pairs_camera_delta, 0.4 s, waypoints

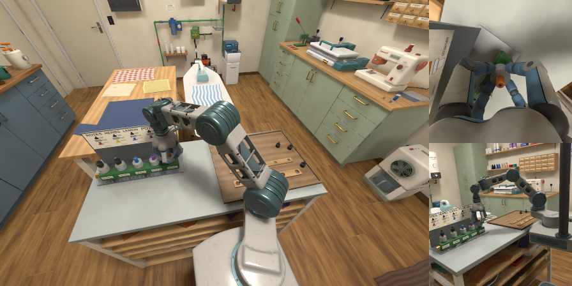R -220 65 781, 0 69 72, 0 72 -69, 35, tips 0 -27 157, 26 0 157, 0 28 156, -28 0 157. Base. Head -13 46. Camera 704, 0 -70 -72

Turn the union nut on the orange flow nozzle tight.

position x=+0 y=+0 z=-1 rotation rx=-0.2 ry=+35.8 rz=+36.9 grip=-14 thumb thumb_x=+0 thumb_y=+14 thumb_z=-6 index index_x=-21 index_y=+0 index_z=-10 middle middle_x=+0 middle_y=-20 middle_z=-10 ring ring_x=+22 ring_y=+0 ring_z=-10 | base forward=+0 left=+0 turn_left=+0.0
